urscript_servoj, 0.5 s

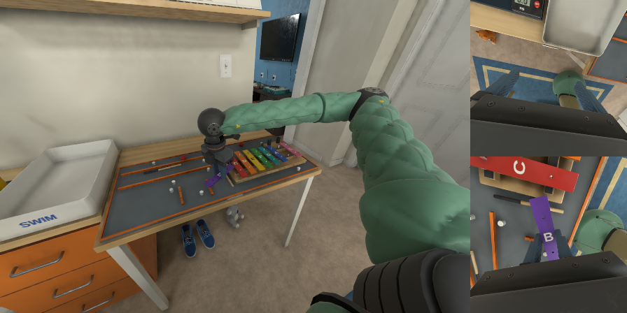R joints 103 50 -98 130 -86 90 -37, 581 -166 839, 4 -7 -100, -90 -45 0, 27. L joints 154 72 -131 114 114 -103 37, 590 485 1071, 0 0 -100, 0 -100 0, 110. Torso joints 449. Base. Head -24 34. Camera 140 -34 1227, 76 -34 -56, -40 -92 0
servoj([1.7969, 0.8783, -1.7080, 2.2723, -1.4932, 1.5683, -0.6502]) # right
rq_move(193) # right
servoj([2.6861, 1.2624, -2.2828, 1.9821, 1.9828, -1.7890, 0.6513]) # left
rq_move(0) # left
set_torso([0.449])
set_base([0.000, 0.000, 0.0000])
set_head([-0.4142, 0.5897])

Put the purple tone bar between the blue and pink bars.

servoj([1.7932, 1.1552, -1.7016, 2.2125, -1.5066, 1.5775, -1.4853]) # right
rq_move(255) # right
servoj([2.6851, 1.2624, -2.2835, 1.9798, 1.9821, -1.7895, 0.6490]) # left
set_base([0.000, 0.000, 0.0001])
